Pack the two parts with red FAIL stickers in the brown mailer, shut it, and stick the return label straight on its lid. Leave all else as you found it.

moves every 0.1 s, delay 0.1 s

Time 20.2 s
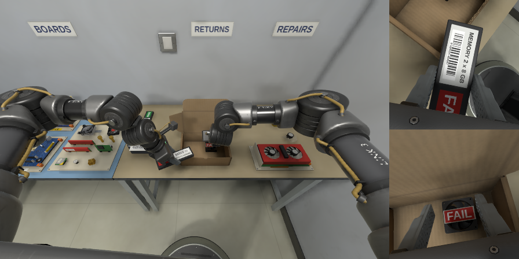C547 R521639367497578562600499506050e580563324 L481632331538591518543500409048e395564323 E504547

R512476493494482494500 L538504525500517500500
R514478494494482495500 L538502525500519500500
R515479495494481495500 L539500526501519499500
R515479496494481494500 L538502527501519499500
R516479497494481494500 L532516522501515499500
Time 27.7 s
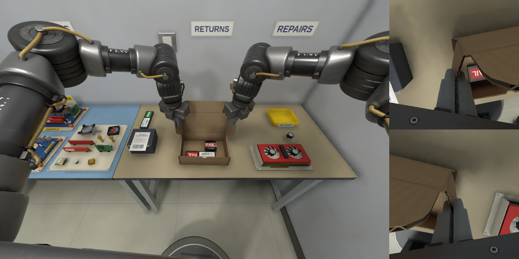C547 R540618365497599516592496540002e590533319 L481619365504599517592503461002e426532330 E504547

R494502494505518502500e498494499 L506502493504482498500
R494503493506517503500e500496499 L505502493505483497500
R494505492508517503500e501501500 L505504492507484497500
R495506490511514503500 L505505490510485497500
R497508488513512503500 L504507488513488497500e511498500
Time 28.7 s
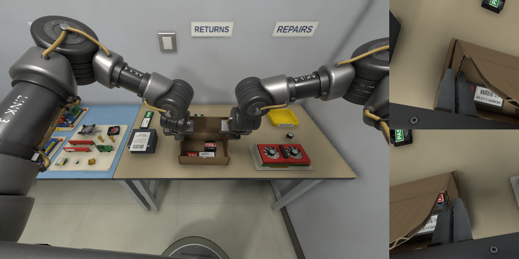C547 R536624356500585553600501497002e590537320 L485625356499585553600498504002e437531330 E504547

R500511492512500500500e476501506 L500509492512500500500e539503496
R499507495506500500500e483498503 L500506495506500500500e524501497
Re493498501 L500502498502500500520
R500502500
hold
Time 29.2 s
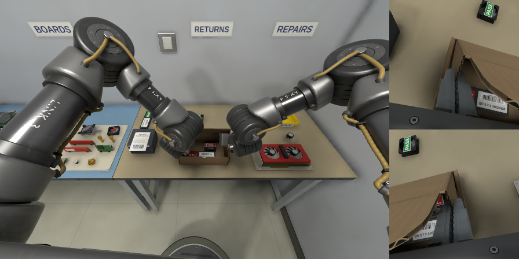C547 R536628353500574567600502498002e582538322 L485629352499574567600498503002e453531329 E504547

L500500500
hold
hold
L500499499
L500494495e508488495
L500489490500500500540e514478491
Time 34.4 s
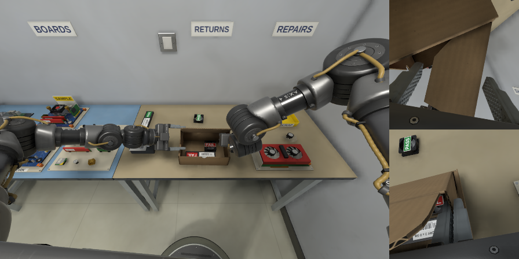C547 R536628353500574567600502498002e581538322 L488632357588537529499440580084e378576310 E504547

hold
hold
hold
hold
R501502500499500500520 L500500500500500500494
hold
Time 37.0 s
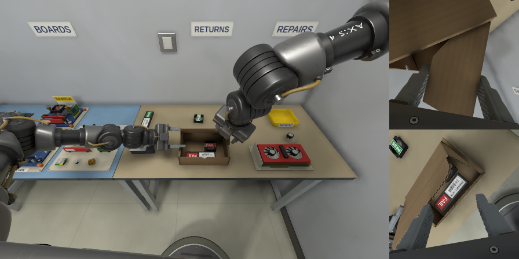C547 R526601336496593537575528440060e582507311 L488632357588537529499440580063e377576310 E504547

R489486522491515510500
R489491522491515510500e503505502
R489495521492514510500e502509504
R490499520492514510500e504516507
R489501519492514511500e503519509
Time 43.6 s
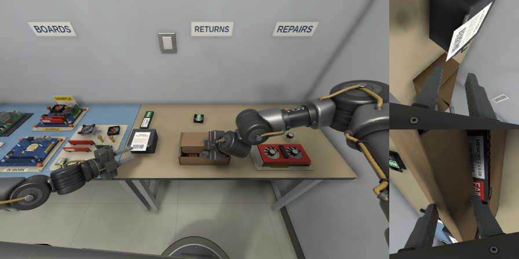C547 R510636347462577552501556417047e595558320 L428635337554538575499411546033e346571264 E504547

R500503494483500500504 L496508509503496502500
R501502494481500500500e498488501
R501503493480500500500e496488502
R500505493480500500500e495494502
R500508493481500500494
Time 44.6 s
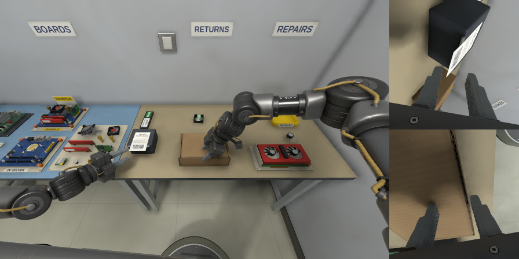C547 R510642342462592503501504400045e591556321 L426638339549537579499410543033e347573265 E504547

R500498499
R500491500
R503481502500500500484
R508472504500500501500 L500500500
R519471509500500502500
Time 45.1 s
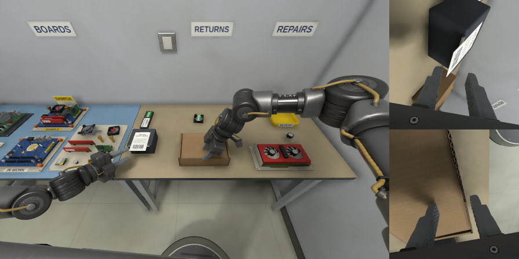C547 R511638341462593499501499400044e592552321 L426638339549537579499410543033e347573265 E504547

R532477516501500504500
R541484521501500506500e538490485
R546487522501500507500
R545487522501500506500
R545488522501500506500
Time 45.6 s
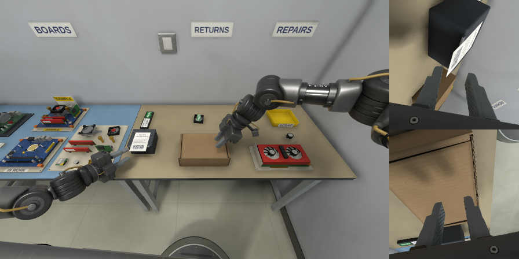C547 R525630349455590500501501400028e606549316 L426639339549537579499410543033e347574266 E504547

R542488521501500506500
R539490519501500506500
R532492515501500504500
R524494511501500503500
R514496507
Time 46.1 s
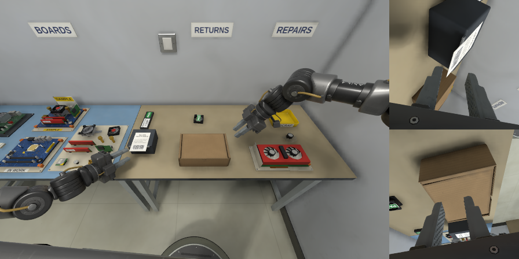C547 R545624359447585502501502400028e618548309 L426639339549537579499410543033e347574266 E504547

hold
R501499501
hold
hold
L504502503
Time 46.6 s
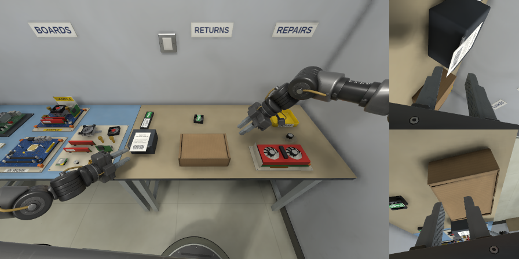C547 R549623361446584502501503400028e620548308 L426639339549537579499410543033e347574266 E504547

L509504507
L512506511
L513506513
L512507514
L510506513
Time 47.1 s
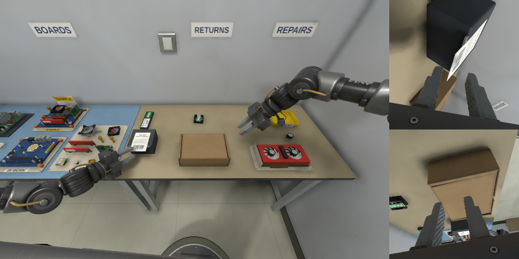C547 R549623361446584502501503400028e620548307 L431641344549537579499410543033e349577270 E504547

L508505512
L507504510
L504503506
hold
L500500500
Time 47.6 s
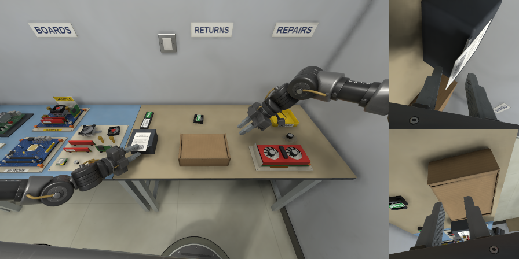C547 R549623361446584502501503400028e620548307 L434643349549537579499410543033e352580276 E504547

L500500499500500500467
hold
hold
hold
R500500500
hold
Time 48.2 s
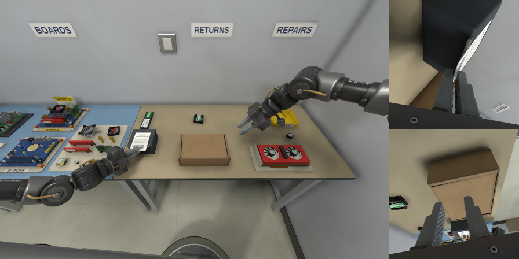C547 R549623361446584502501503400028e620548308 L434643349549536579499409542005e352580276 E504547

L500503500
L500497501e498493503
L500490503
L500483503
L500473504
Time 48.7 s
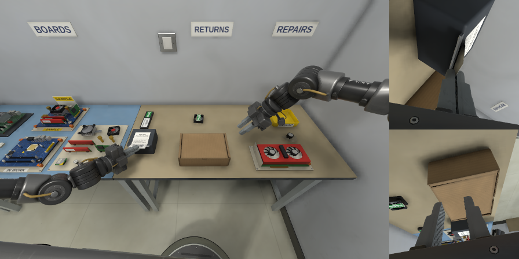C547 R549623361446584502501503400028e620547307 L434640349549536579499409542000e352577276 E504547

L500468504
L501466502
L508467501
L517473500
L534484499
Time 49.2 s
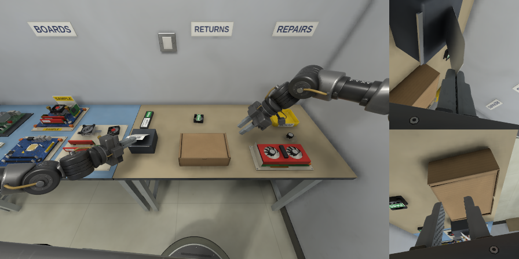C547 R549622361446584502501503400028e620547308 L436623350549537579499410543000e349569274 E504547

L549495499e523517539
L559502498e533527548
L560503499e539532547
L560503498e544537543
L560502497e548538539
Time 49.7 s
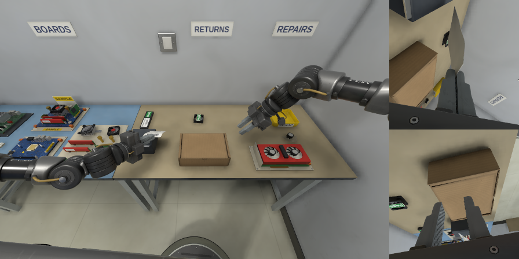C547 R549623361446584502501503400028e620547307 L458622350549537579499410543000e360578290 E504547

L560502497e554541534
L560502498e557542528
L560502498e561543522
L559502498e564541516
L557502497e564536512
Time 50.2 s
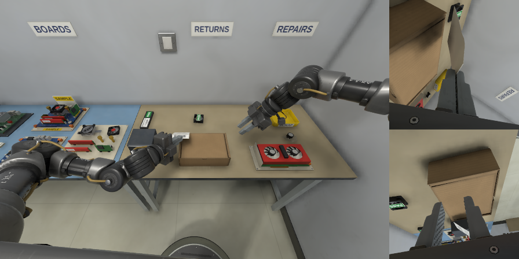C547 R549623361446584502501503400028e620547307 L490623349549537579499410543000e393602308 E504547

L551502498
L539501498
L528501499
L514500500
hold
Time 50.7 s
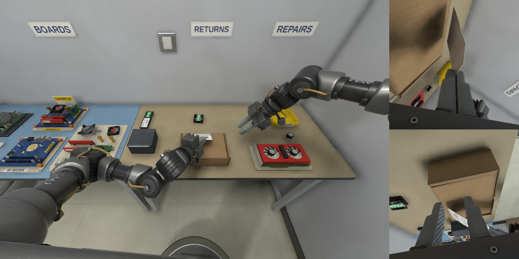C547 R549623361446584502501503400028e620547307 L510624349549537579499410543000e412611310 E504547

hold
hold
hold
L499506500
R499500500 L497512501
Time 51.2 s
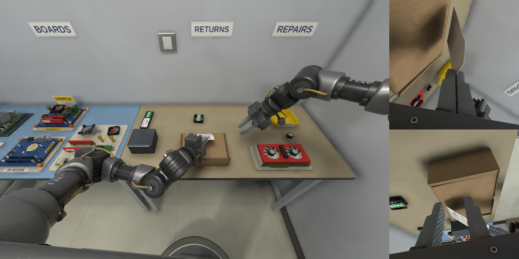C547 R549623361446584502501503400028e620547308 L512624349549537579499410543000e414612311 E504547

R492502500 L497515501
R483504500 L498514500
R470508500e484504511 L500514497501500500500e503507495
R460510500e477506515 L500513495502500500500e506510494
R452513501e471509518 L500511494504500500500e507512492
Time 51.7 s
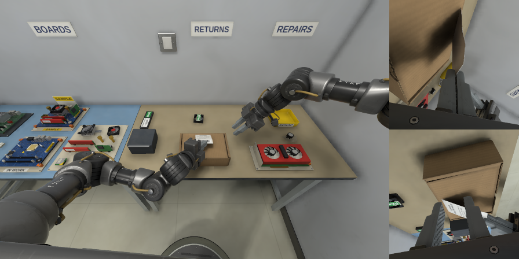C547 R541625361446584502501503400028e616548310 L511631348549536579499409542000e412614308 E504547

R447513501e466512519 L499511494504500500500
R445513501e463512519 L499511494504500500500
R447514500e463513518 L500511495503500500500
R457516501e467513514 L500511495503500500500
R469520500e474515510 L501512496503500500500
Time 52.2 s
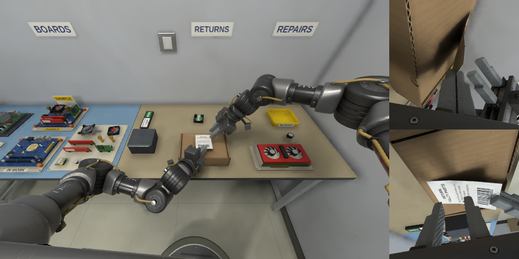C547 R515631361446584502501503400028e600553319 L511636346549531581499407536000e415619304 E504547

R484522501e485516504 L501512496503500500500
R494524500e492517502 L501510496502500500513
R499521500e497514499 L500503499
R500517499e498510500 L500496501
R500509500
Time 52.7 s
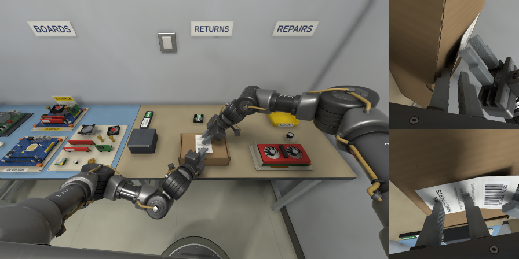C547 R509642361446584502501503400028e591561321 L511640345549528582499406533013e416622301 E504547

R501507499500499500500 L499498500
R501507499 L496498496
R501506499 L492496490e496512485
R501500499 L488494484e493518476
R501494496 L484492484e489518472
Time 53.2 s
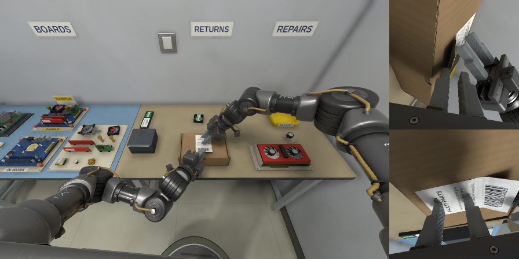C547 R509642362445583502501503400028e592561321 L509638342549529582499406533013e415624300 E504547

R500492486 L477487492e479508479
R500493477 L469483503e468492493
R500500476 L461479512501500500500e457476507
R500505482 L457477519501500500540e450462515
R500510491 L458476524500500500540e448451518
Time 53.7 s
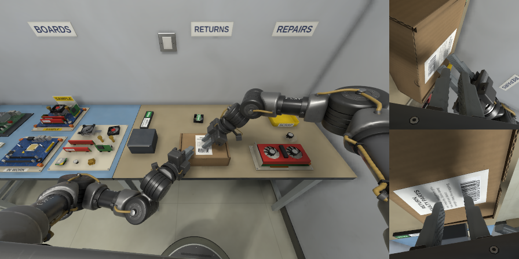C547 R509641353445584502501503400028e596561320 L492629343549528582500405533013e397620295 E504547

R500511497 L460475527500500500540e449442518
R500508499 L464475527500500500540e454438516
L468478525500500500540
R500500499 L476483520499500500530
R501491499499500499540 L483489515
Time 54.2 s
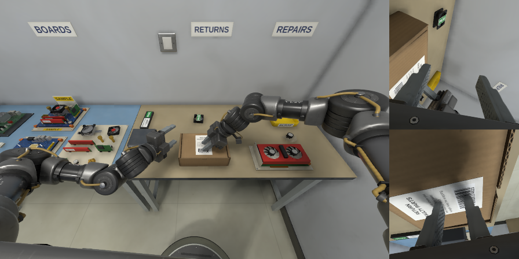C547 R509642352445584502501504400028e597562320 L476618354549528583499405532072e378598301 E504547

R505477499500500500540 L492494507
R511465499500500500540 L497497502
R524462498500500500540
R535466497500500500529
R542470496
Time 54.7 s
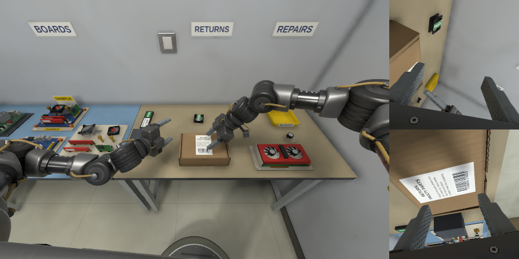C547 R516629351446584502501503400072e602555318 L473616356549529583499406533080e373589301 E504547

R545471496e536477479
R542473496
R536477497
R527482498
R519488499
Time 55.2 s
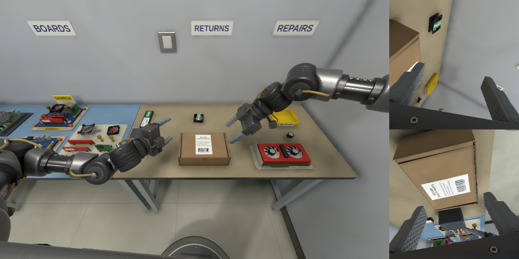C547 R536615350445584502501503400080e619544308 L473615356549528583500406533080e373588301 E504547

R510494499
hold
hold
hold
R500500500
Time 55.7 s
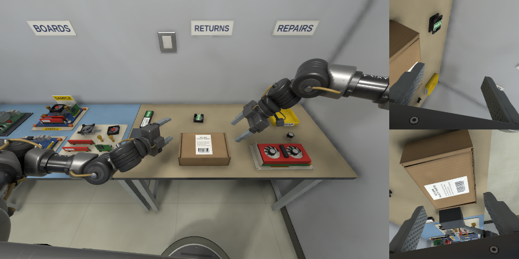C547 R539613350445584502501503400080e622543305 L473615356549529582499406533080e373588301 E504547

hold
hold
hold
hold
hold
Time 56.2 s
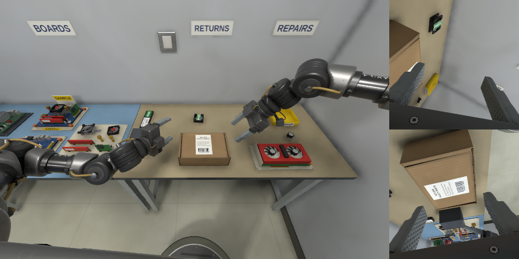C547 R539613350445584502501503400080e622543305 L473615356549529582500406533080e373588301 E504547

hold
hold
hold
hold
hold
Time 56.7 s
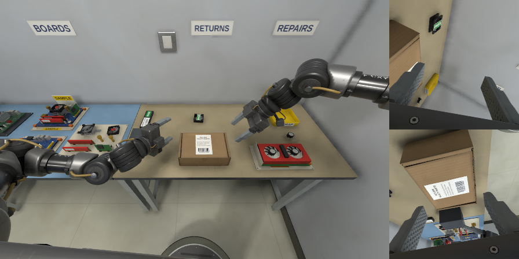C547 R539613350445584502501503400080e622542305 L473615356549529582499406533080e373588301 E504547

done
